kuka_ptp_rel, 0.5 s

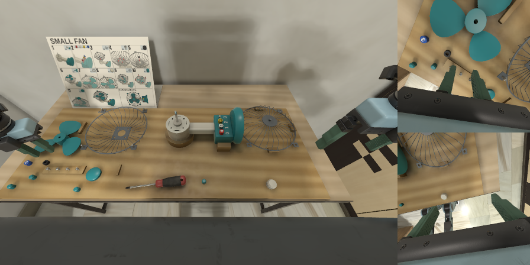R joints 127 79 -81 130 -79 101 -126, 374 -351 225, 1 0 -100, -2 -100 0, 110. L joints 98 86 -76 102 87 -83 -140, 425 521 92, 0 -1 -100, 40 -92 1, 33. Torso joints 363. Base. Head 0 55. Camera 202 0 514, 58 0 -82, 0 -100 0

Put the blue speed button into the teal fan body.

L: PTP_REL {A1 -4.03, A2 3.21, A3 -0.25, A4 -12.41, A5 2.71, A6 4.87, A7 -10.64}
